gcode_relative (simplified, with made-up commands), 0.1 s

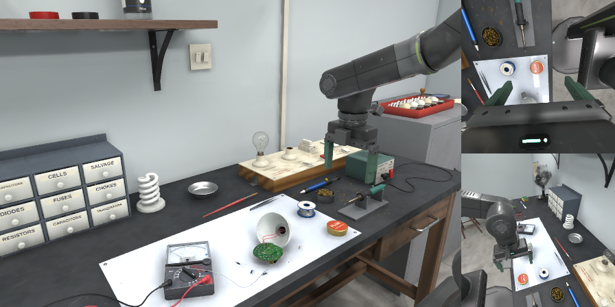R -18 -359 175, 0 0 -100, 0 100 0, 110. Camera 663 102 500, -54 -77 -33, -81 58 -3

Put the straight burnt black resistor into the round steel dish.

G91 G1 X-0.1 Y-0.2 Z-7.4
